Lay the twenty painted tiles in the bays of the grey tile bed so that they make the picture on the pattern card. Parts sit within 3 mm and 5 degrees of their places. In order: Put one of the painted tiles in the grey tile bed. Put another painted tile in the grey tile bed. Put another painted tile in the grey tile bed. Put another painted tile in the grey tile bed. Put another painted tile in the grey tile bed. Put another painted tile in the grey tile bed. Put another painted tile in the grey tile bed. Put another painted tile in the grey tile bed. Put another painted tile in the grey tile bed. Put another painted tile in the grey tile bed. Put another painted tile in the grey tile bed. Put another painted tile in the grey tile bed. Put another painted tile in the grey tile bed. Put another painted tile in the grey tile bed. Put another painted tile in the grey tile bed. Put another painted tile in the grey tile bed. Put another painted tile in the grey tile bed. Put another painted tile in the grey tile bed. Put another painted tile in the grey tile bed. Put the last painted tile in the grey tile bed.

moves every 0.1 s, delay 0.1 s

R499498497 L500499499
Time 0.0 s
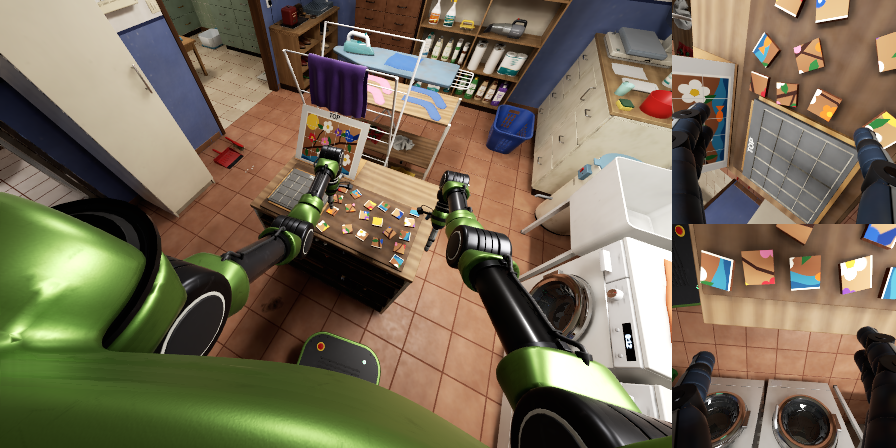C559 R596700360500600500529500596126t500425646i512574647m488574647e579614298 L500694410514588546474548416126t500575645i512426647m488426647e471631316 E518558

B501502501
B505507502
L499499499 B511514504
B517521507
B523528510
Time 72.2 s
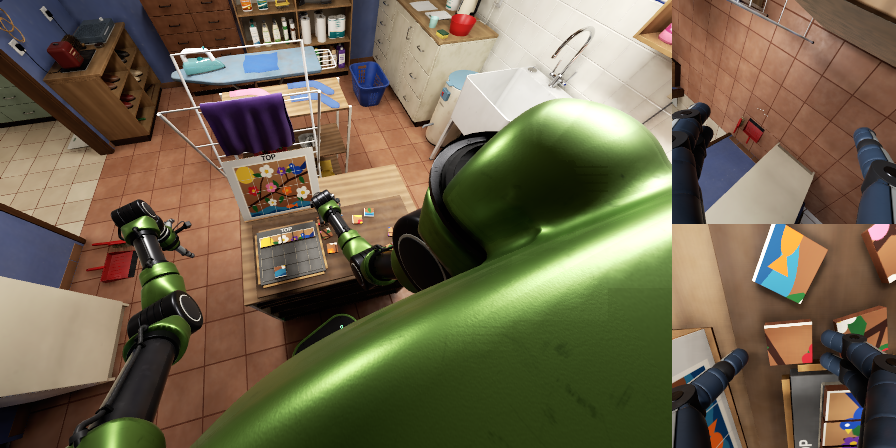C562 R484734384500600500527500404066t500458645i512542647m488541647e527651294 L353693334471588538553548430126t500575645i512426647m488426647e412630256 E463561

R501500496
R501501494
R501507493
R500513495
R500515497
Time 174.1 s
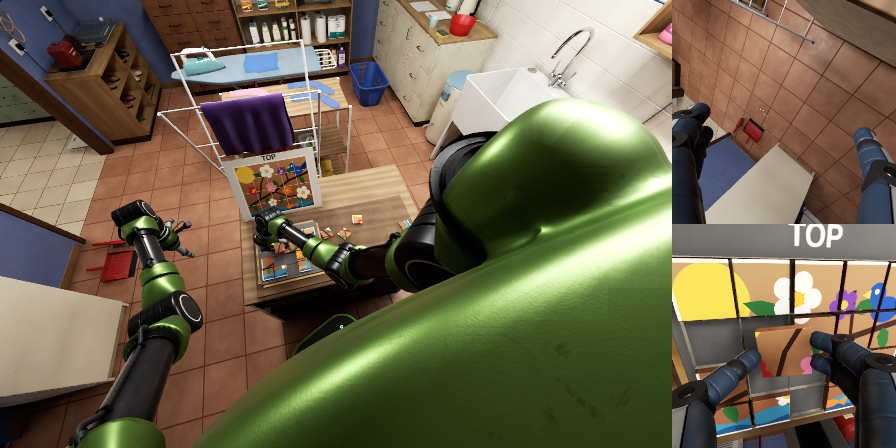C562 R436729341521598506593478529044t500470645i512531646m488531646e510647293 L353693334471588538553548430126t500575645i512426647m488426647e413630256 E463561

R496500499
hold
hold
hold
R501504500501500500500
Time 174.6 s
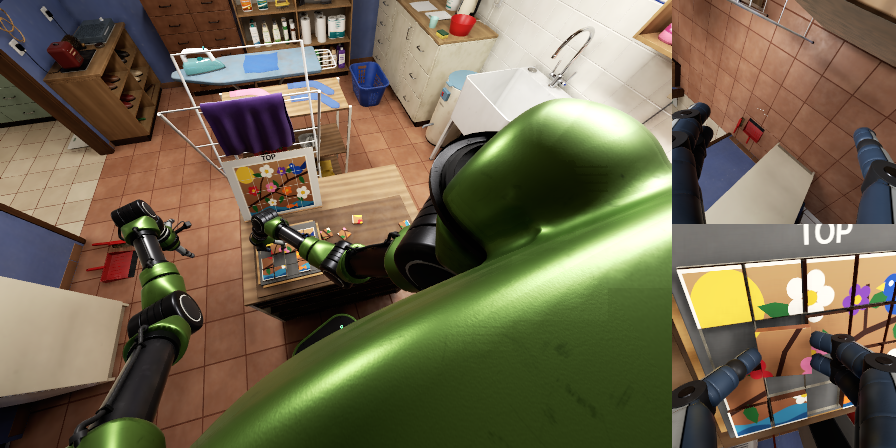C562 R434730341520598505595479524044t500470645i512531646m488531646e507646294 L353693334471588538553548430126t500575645i512426647m488426647e412630256 E463561

R501509500502500500500
R501511500
R501509500502500501500
R501505500
hold
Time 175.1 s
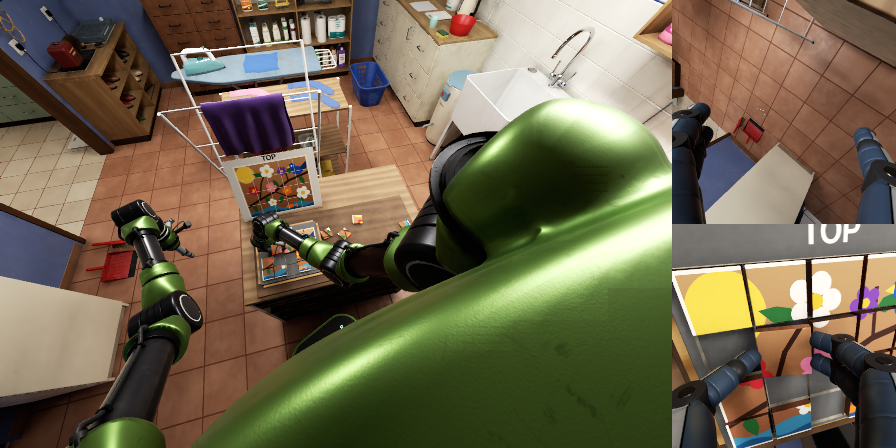C562 R434733341520598507595479524044t500470645i512531646m488531646e507646294 L353693334471588538553548430126t500575645i512426647m488426647e413630256 E463561

hold
hold
R501499499500501500500t500504499i500496499m500497499
Rt500501500i500499500m500499500
Rt500498500i500501500m500501500
R500498499t500497500i500503500m500503500
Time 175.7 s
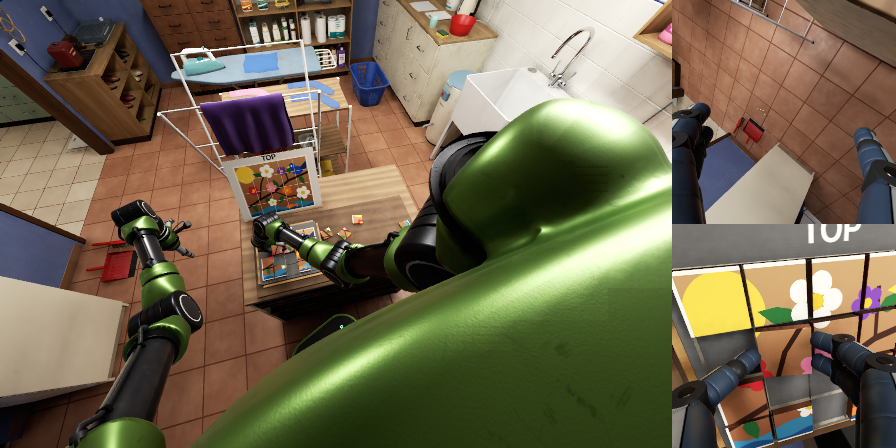C562 R434733341520598507595479523045t500470645i512532646m488532646e507646294 L353693334471588538553548430126t500575645i512426647m488426647e413630256 E463561

R501492499t500496500i500504500m500504500
R502485500t500490500i500508500m500508500
R512482504t500490500m500507500
R524484510500501501500
R542489518499502502500i500503500
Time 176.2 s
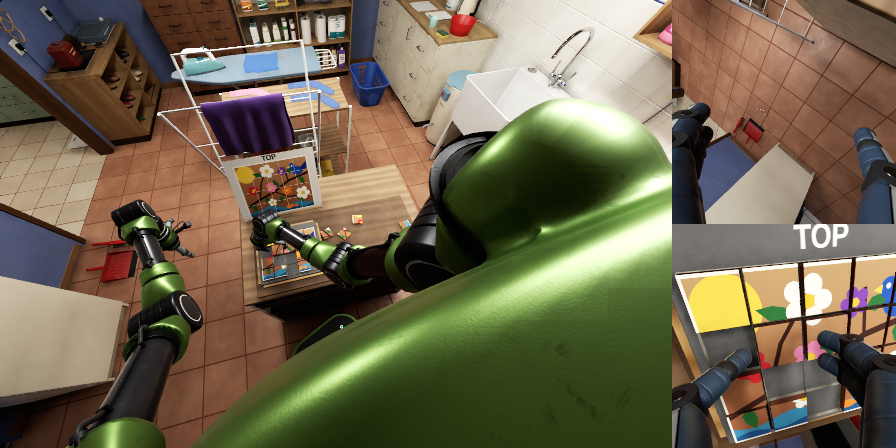C562 R435729342519598507595479523063t500460645i512539647m488539646e509647293 L353693334471588538553548430126t500575645i512426647m488426647e413630256 E463561

R556492525499504503500
R567496529498505504500
R572498532499505504500
R574499532499505504500
R575499533499505504500
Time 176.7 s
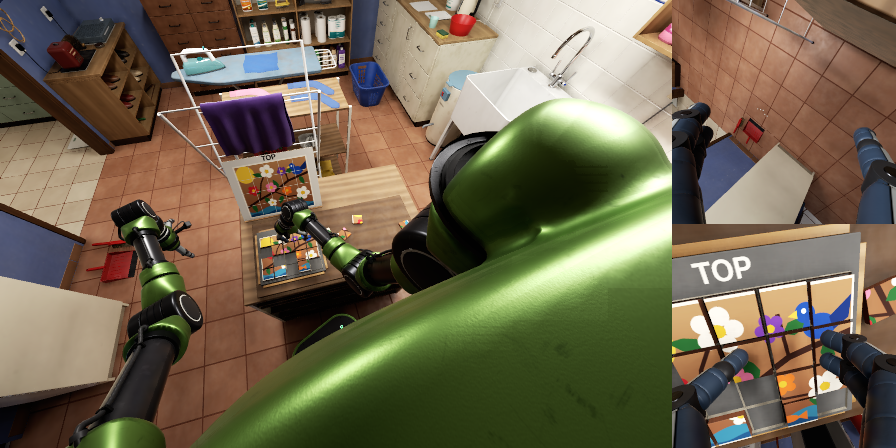C562 R458727353514599504597485518066t500458645i512541647m488541646e522651290 L353693334471588538553548430126t500575645i512426647m488426647e412630256 E463561

R575499532499505504500
R576500533499505504500
R575499533499505504500
R576500532499505504500
R575500532499505504500
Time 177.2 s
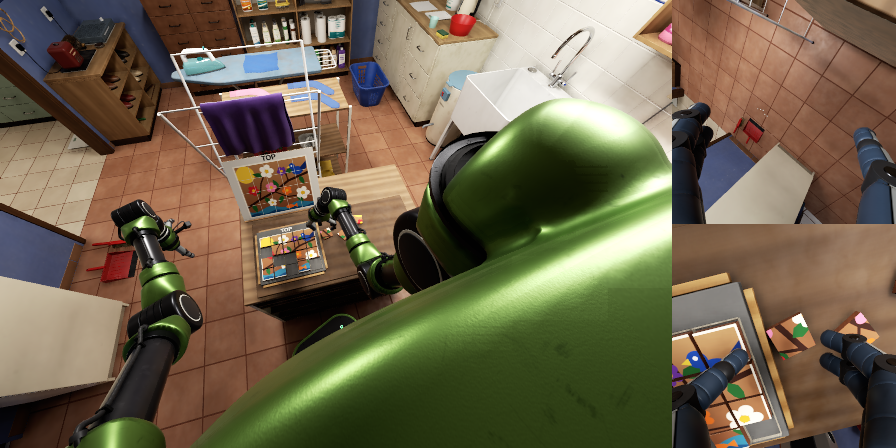C562 R489727367508600501599492511066t500458645i512541647m488541646e532653288 L353693334471588538553548430126t500575645i512426647m488426647e412630256 E463561

R575502532500505504500
R573505532500505503500
R569509530500504503500
R558514525499504503500
R545517519
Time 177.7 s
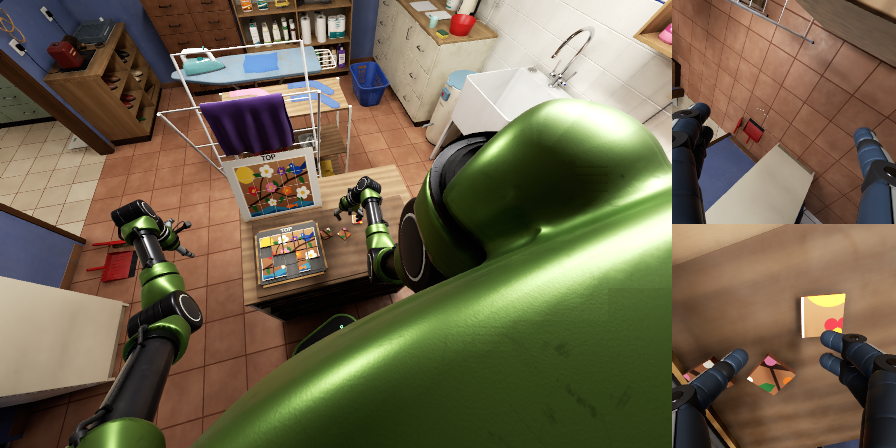C562 R518729380502600500600498504066t500458645i512541647m488541646e537652296 L353693334471588538553548430126t500575645i512426647m488426647e412630256 E463561

R527514511500502501500
hold
hold
R501499499
hold
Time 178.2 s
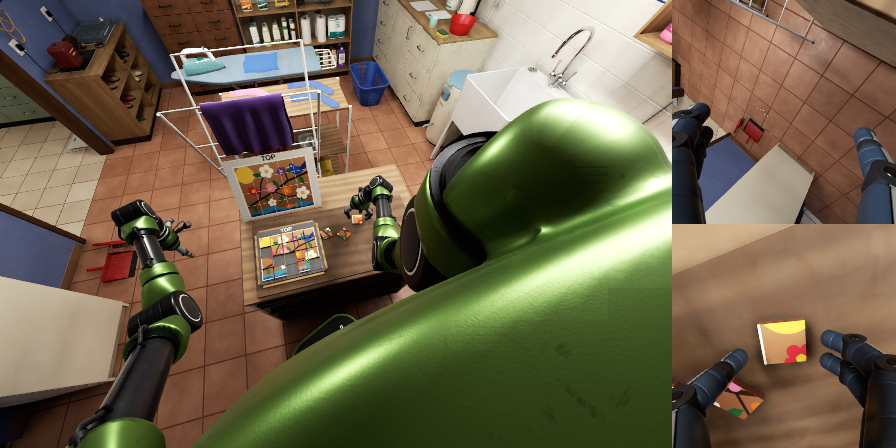C562 R527734384500600500600500502066t500458645i512541647m488541646e540649303 L353693334471588538553548430126t500575645i512426647m488426647e412630256 E463561

hold
R500507499t500505500i500495500m500495500
R500515499500499500500
R499517499t500505500i500495500m500495500
R500513499t500505500i500495500m500495500
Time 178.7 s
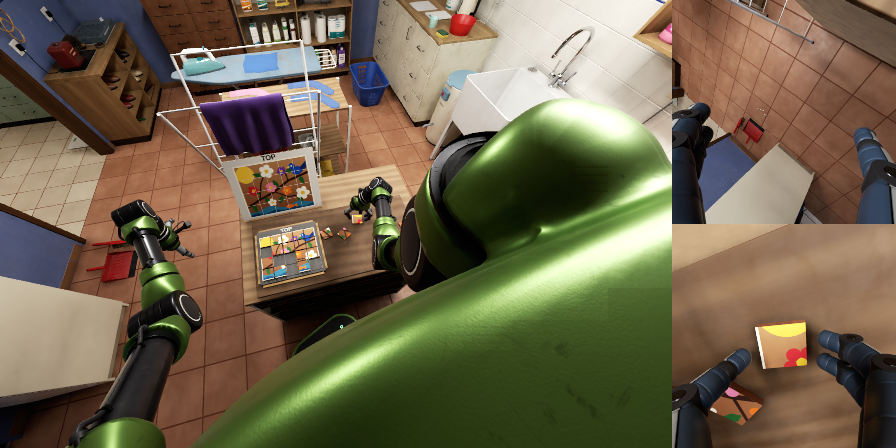C562 R527736385500600500600500502059t500462645i512538647m488537646e540649304 L353693334471588538553548430126t500575645i512426647m488426647e412630256 E463561

Rt500505500i500495500m500495500
Rt500505500i500495500m500495500
Rt500505500i500495500m500495500
Rt500505500i500495500m500495500
Rt500499500i500495500m500495500
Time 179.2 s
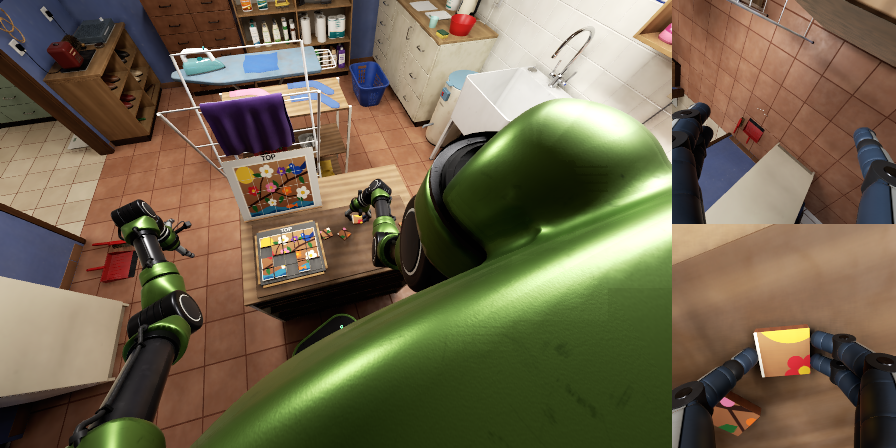C562 R527739385500600500600500503046t500468645i512532647m488531647e541648306 L353693334471588538553548430126t500575645i512426647m488426647e412630256 E463561

R500498499t500501500i500499500m500499500
R499491499t500504499i500498499m500498499
R498483498t500509498i500496499m500496499
R489473494t500510498i500494499m500494499
R477468488500499499500m500493499
R460472481500497498500i500493499
